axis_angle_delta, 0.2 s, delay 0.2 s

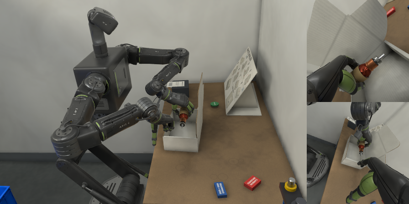R 327 -233 181, -1 -1 -100, 33 94 -1, 96, tips 15 -12 123, 24 105 125, 6 106 125, -10 40 66, -22 39 60. L 393 28 128, 16 30 -94, -99 2 -16, 36, tips 15 -19 124, 23 -70 125, 6 -71 125, -10 -43 55, -22 -42 50. Base. Camera 570 -1181 884, -23 85 -48, 97 21 -11

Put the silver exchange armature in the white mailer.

right position: 0.0 -0.1 0.0; gripper: 9.5; thumb: -0.1 0.0 0.0; index: 0.0 0.1 0.0; middle: 0.0 0.0 0.0; ring: 0.0 0.0 0.0; little: 0.0 0.0 0.0
left position: 0.4 -0.3 -0.8; rotation: -0.91 -0.07 -0.40 3.7; gripper: 2.1; thumb: 0.3 -4.2 -1.6; index: -0.2 2.3 -0.8; middle: -0.1 2.0 -0.8; ring: 0.0 0.0 0.0; little: 0.1 0.1 0.1
base: 0.0 0.0 0.0
